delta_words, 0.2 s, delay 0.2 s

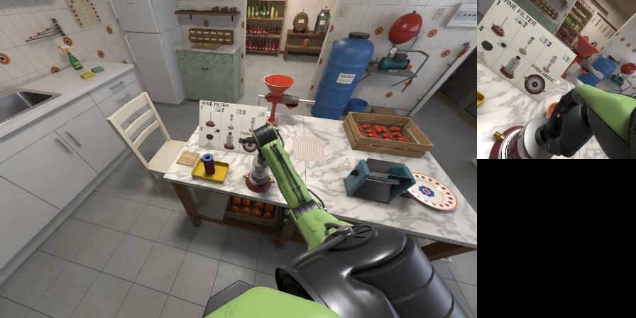R 110 543 530, 6 100 0, 24 -1 97, 35, tips 14 21 124, 24 71 125, 6 71 125, -10 41 60. Base. Camera 1566, 0 74 68, 100 0 0

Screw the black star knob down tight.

R right 3 near 2 tipaway 10 cw 28 tipleft 21 close 15t503517496i499493498m500493498r500501497 B500500500
